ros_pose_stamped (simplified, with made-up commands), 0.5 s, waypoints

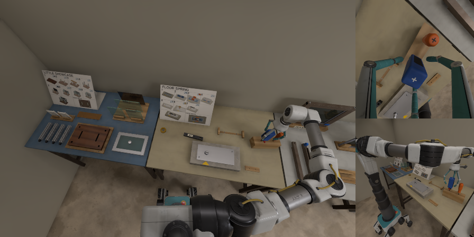R 474 -628 167, -1 0 -100, -100 3 1, 75, tips 0 -44 199, 38 22 200, -38 22 199. Base. Camera 49 -14 1158, 50 0 -87, -1 -100 -1
pose: {position: {x: 0.4738, y: -0.6277, z: 0.1667}, orientation: {x: 0.698, y: -0.716, z: -0.002, w: 0.002}}
gripper: {position: 0.0749}
thumb: {thumb_x: 0.0000, thumb_y: -0.0438, thumb_z: 0.1993}
index: {index_x: 0.0383, index_y: 0.0223, index_z: 0.1996}
middle: {middle_x: -0.0376, middle_y: 0.0218, middle_z: 0.1993}
base: {forward: 0.0000, left: 0.0000, turn_left: 0.000}

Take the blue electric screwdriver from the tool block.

pose: {position: {x: 0.4739, y: -0.6274, z: 0.1411}, orientation: {x: 0.698, y: -0.716, z: -0.001, w: 0.001}}
thumb: {thumb_x: 0.0000, thumb_y: -0.0440, thumb_z: 0.1993}
index: {index_x: 0.0387, index_y: 0.0226, index_z: 0.1993}
middle: {middle_x: -0.0378, middle_y: 0.0221, middle_z: 0.1992}
base: {forward: 0.0000, left: 0.0001, turn_left: 0.000}
